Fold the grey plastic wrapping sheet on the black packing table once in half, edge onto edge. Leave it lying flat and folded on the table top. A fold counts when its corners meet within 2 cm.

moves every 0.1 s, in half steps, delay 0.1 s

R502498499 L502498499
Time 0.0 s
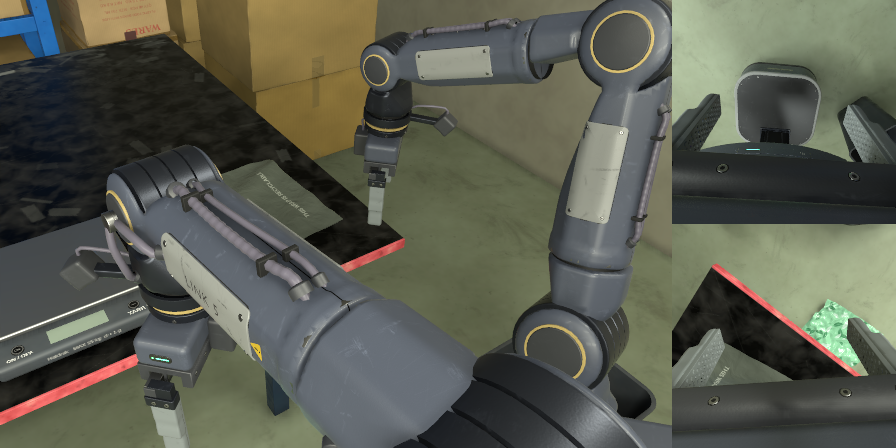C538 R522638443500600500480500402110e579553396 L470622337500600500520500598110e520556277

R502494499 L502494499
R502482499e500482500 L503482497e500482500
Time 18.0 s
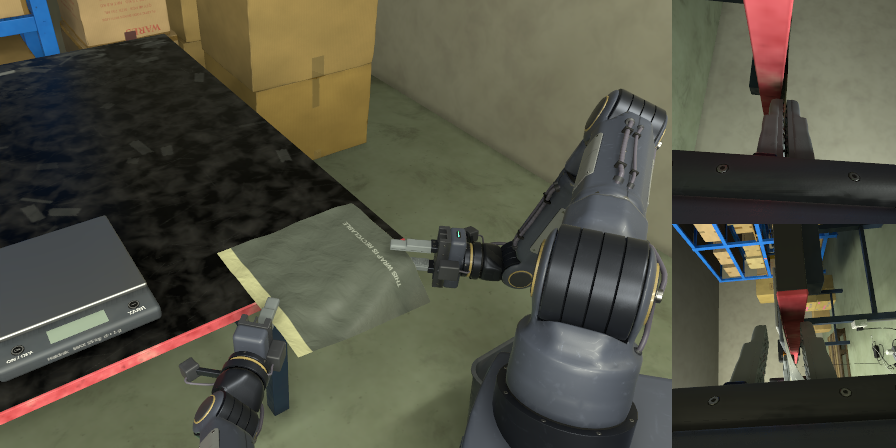C538 R530677457401500511500600500028e611603443 L480677423520500598500400500002e483644295

R503498497500500500472
hold
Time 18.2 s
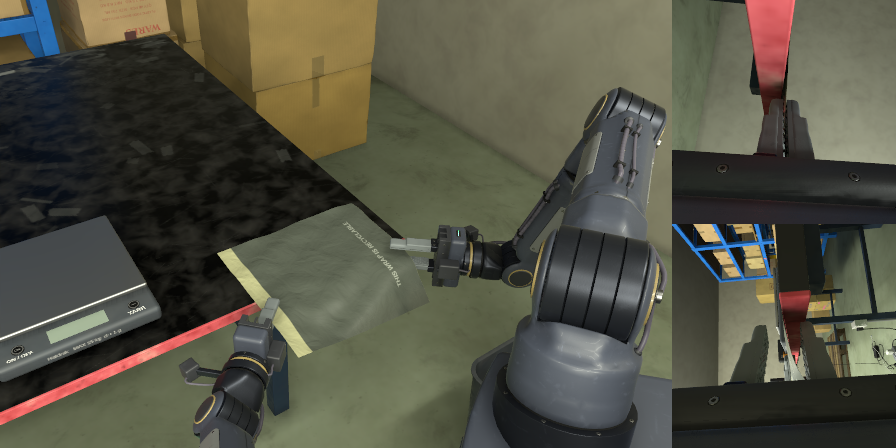C538 R530677457401500511500600500028e610603443 L480677423520500598500400500002e483644295

hold
hold
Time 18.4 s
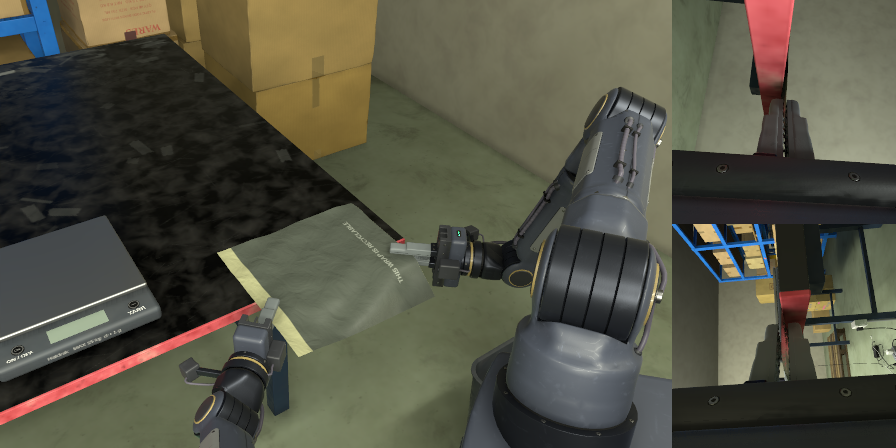C538 R530677457401500511500600500002e610602443 L480677423520500598500400500002e482644295

hold
hold
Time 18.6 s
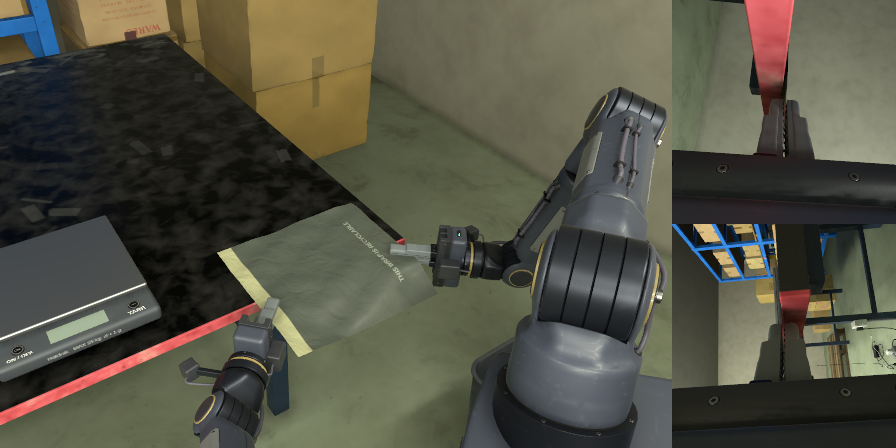C538 R530677457401500511500600500002e610602443 L480677423520500598500400500002e482644295

hold
hold
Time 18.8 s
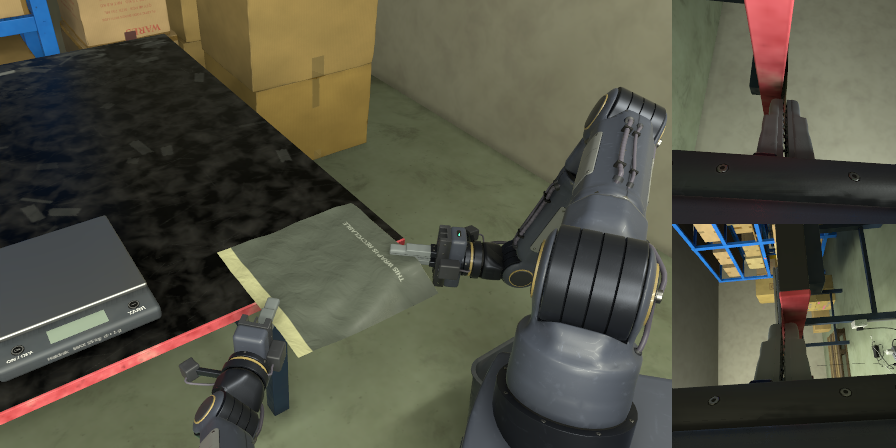C538 R530677457401500511500600500002e610602443 L480677423520500598500400500002e482644295

hold
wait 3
R508472488489500493505 L508470488488500492505
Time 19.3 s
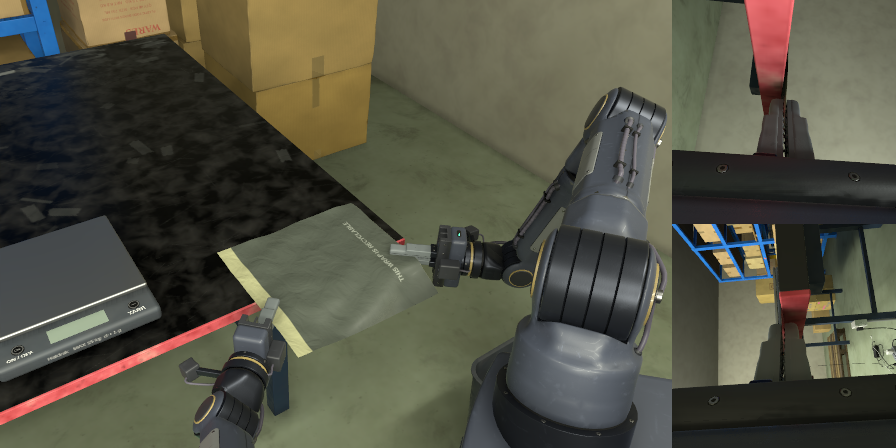C538 R530677457401500511500600500002e610603443 L480677423520500598500400500002e482644295

R516444479477500485500 L516442479476500484500
R522432468472500479500 L520432467472500482500
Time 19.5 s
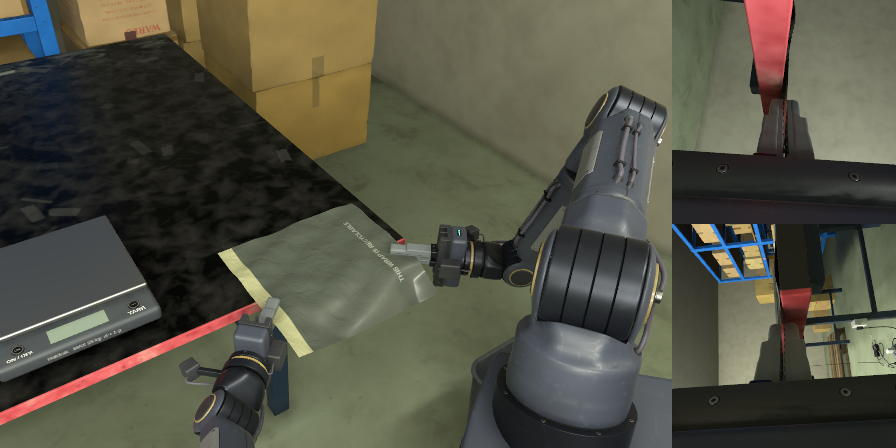C538 R531676456401502511501600497002e610599443 L480675422520503598498400503002e481642293

R524440466470500481500 L523440465472500482500
R524444464472500482500 L526446462472500479500
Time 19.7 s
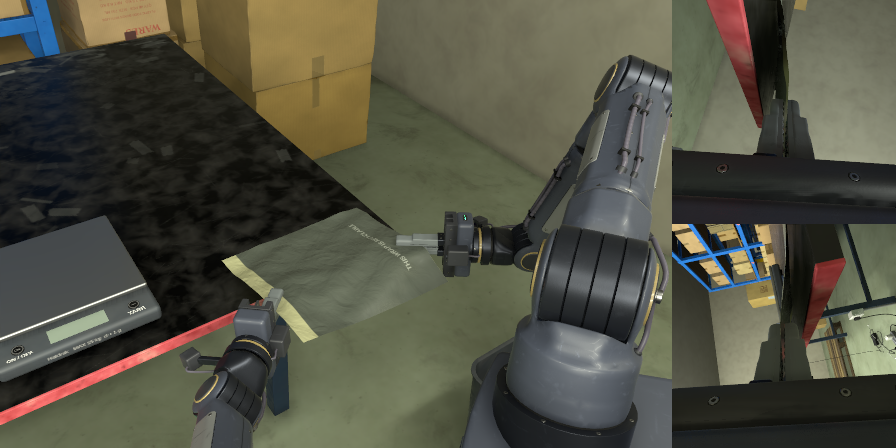C538 R533668453401511511509599486002e609586440 L482667419520512597491401514002e476631289

R529448460472500482500 L529450460472500479500
R529456457472498482500 L529458457470500481500
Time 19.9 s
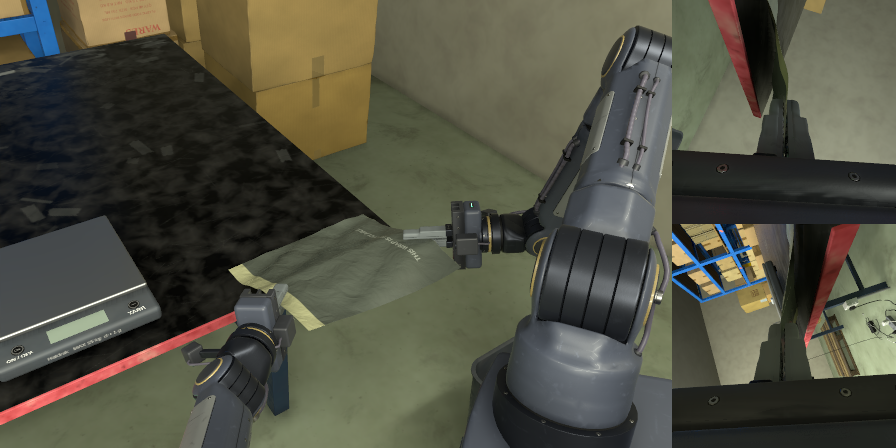C538 R535662449402518509516596475002e607575437 L485662415521521595484404524002e473619286

R529462457470498481500 L529462457470502481500
R527470461472500479500 L529470460470502481500
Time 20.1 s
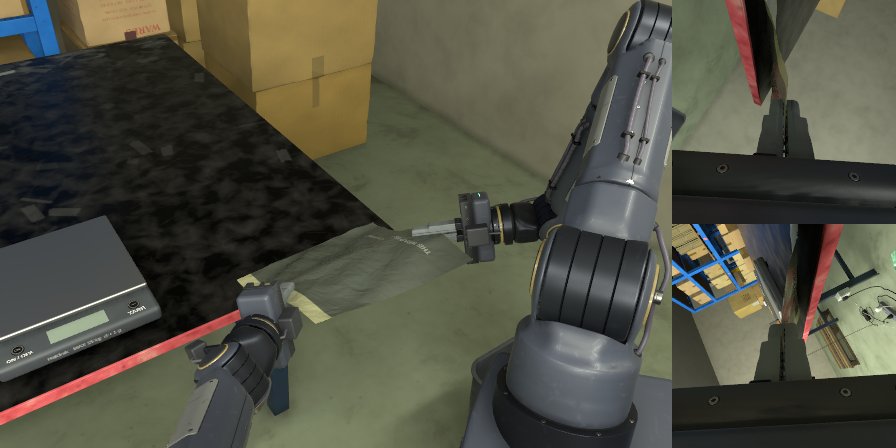C538 R538658445404526507522591466002e604565432 L488657411523529593477409534002e472606285

R526476462473500481500 L526476462472500482500
R524482464472500482500 L525480465472500482500
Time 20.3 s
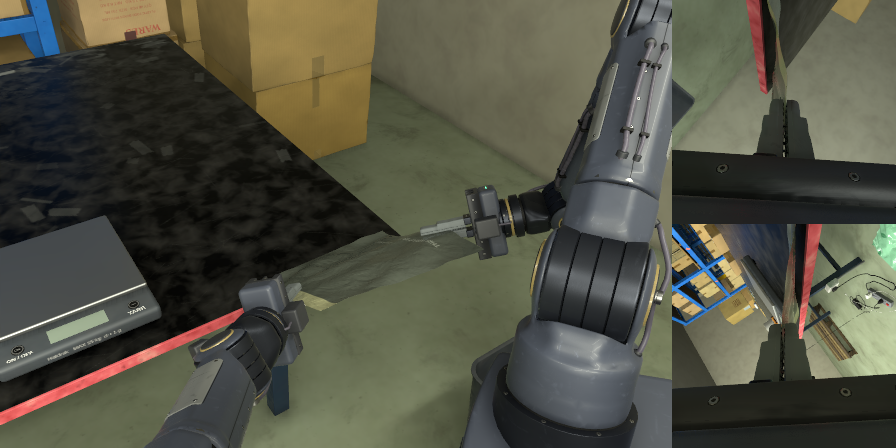C538 R542654440407536503530583454002e599554426 L491653405527539588470417546002e476586287

R524484464470500481500 L525484465472500479500
R524488464470498481500 L525488465472500479500
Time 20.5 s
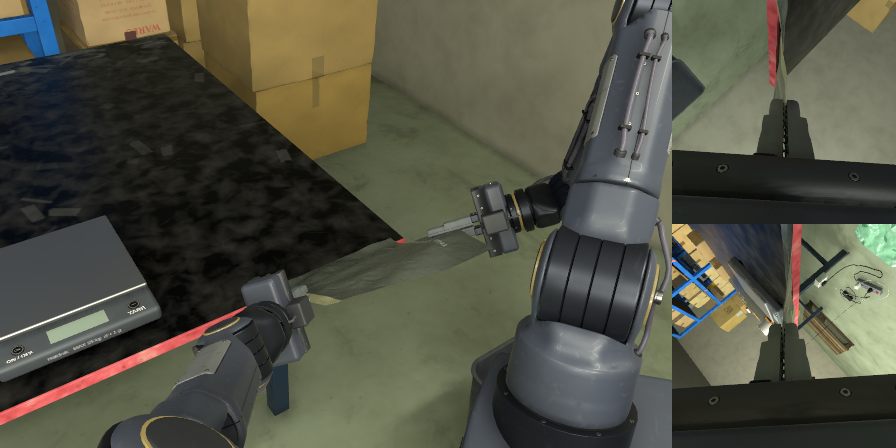C538 R544653437408540500534578447002e597552424 L493652403528545585465422553002e478581288

R521490469474498482500 L522490468474500482500
R514492480482500489500 L513492478482502489500
